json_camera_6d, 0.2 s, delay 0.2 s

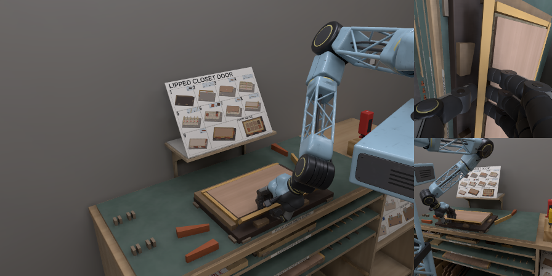R 215 230 1137, -26 50 82, -46 -82 35, 6, tips 0 -18 175, 30 12 178, 0 11 177, -30 10 176. Base. Camera 1610, -5 -92 -40
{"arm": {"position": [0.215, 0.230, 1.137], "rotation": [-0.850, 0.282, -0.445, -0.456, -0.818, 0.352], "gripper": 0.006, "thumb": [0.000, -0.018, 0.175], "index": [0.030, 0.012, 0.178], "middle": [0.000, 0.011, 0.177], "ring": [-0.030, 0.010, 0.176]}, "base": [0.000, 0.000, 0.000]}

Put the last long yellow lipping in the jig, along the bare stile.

{"arm": {"position": [0.210, 0.243, 1.142], "rotation": [-0.841, 0.276, -0.464, -0.465, -0.809, 0.361], "gripper": 0.000, "thumb": [0.000, -0.003, 0.169], "index": [0.030, 0.003, 0.174], "middle": [0.000, 0.003, 0.174], "ring": [-0.030, 0.000, 0.172]}, "base": [0.000, 0.000, 0.000]}
